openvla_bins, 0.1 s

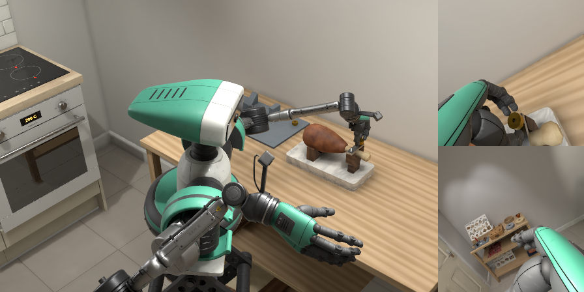R 245 163 1144, 92 14 36, 26 46 -85, 96, tips 15 -12 123, 21 106 124, 4 106 125, -13 107 122, -28 104 102. L 507 -23 2069, 7 83 56, -56 50 -66, 31, tips 15 -24 124, 24 -69 125, 6 -70 125, -10 -40 66, -21 -39 59. Base. Camera 1325, -6 -83 -56

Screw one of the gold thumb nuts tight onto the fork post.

128 128 128 128 128 128 255 128 128 128 128 128 128 128 128 128 128 128 128 128 128 128 128 128 127 128 124 124 82 128 128 128 128 128 128 128 128 128 128 128 128 128 128 128 128 128 128
